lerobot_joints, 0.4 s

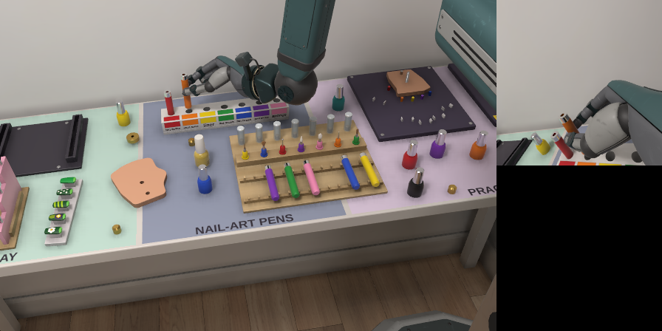R joints -47 89 83 -65 76, 481 499 90, 7 93 -37, 100 -7 0, 2, tips 15 35 123, 16 58 125, 6 45 63. Torso joints 825. Base. Camera -391 500 674, 72 -9 -68, -17 -98 -5
{"j1.pos": -46.6, "j2.pos": 88.5, "j3.pos": 83.4, "j4.pos": -64.7, "j5.pos": 76.4, "grip.pos": 2, "thumb_x.pos": 15.2, "thumb_y.pos": 34.6, "thumb_z.pos": 123.5, "index_x.pos": 15.9, "index_y.pos": 58.0, "index_z.pos": 124.9, "middle_x.pos": 6.4, "middle_y.pos": 45.3, "middle_z.pos": 62.5, "t1.pos": 825.4, "forward.pos": 0.0, "left.pos": 0.0, "turn_left.pos": 0.0}

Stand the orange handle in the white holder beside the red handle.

{"j1.pos": -46.7, "j2.pos": 90.5, "j3.pos": 81.2, "j4.pos": -64.0, "j5.pos": 76.4, "grip.pos": 0, "thumb_x.pos": 16.3, "thumb_y.pos": 47.3, "thumb_z.pos": 119.1, "index_x.pos": 17.9, "index_y.pos": 44.7, "index_z.pos": 120.2, "middle_x.pos": 6.4, "middle_y.pos": 45.3, "middle_z.pos": 62.4, "t1.pos": 825.4, "forward.pos": 0.0, "left.pos": 0.0, "turn_left.pos": 0.0}
